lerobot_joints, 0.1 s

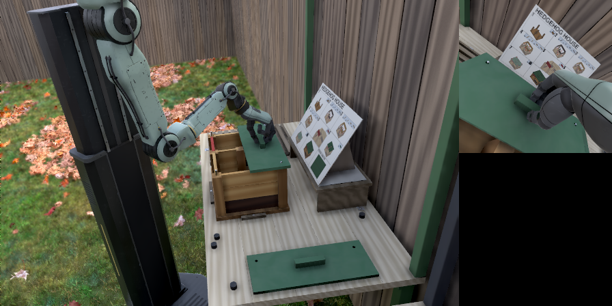R joints -87 4 105 -25 -80 40, 172 502 221, 1 1 -100, 70 71 1, 16, tips 19 38 149, 30 73 150, 8 73 150, -14 51 67. Torso joints 825. Base. Camera 944 -545 897, -59 64 -49, 77 63 -9
{"j1.pos": -87.5, "j2.pos": 3.8, "j3.pos": 105.3, "j4.pos": -24.6, "j5.pos": -80.4, "j6.pos": 40.1, "grip.pos": 14, "thumb_x.pos": 19.1, "thumb_y.pos": 37.8, "thumb_z.pos": 148.5, "index_x.pos": 30.4, "index_y.pos": 72.7, "index_z.pos": 150.0, "middle_x.pos": 8.5, "middle_y.pos": 72.8, "middle_z.pos": 149.8, "ring_x.pos": -14.2, "ring_y.pos": 51.4, "ring_z.pos": 67.0, "t1.pos": 825.0, "forward.pos": 0.0, "left.pos": 0.0, "turn_left.pos": 0.0}

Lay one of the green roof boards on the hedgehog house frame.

{"j1.pos": -87.4, "j2.pos": 3.6, "j3.pos": 104.8, "j4.pos": -24.6, "j5.pos": -79.8, "j6.pos": 40.4, "grip.pos": 1, "thumb_x.pos": 22.5, "thumb_y.pos": 67.4, "thumb_z.pos": 136.8, "index_x.pos": 28.0, "index_y.pos": 57.5, "index_z.pos": 144.3, "middle_x.pos": 7.2, "middle_y.pos": 58.0, "middle_z.pos": 142.7, "ring_x.pos": -14.3, "ring_y.pos": 51.4, "ring_z.pos": 66.9, "t1.pos": 825.1, "forward.pos": 0.0, "left.pos": 0.0, "turn_left.pos": 0.0}
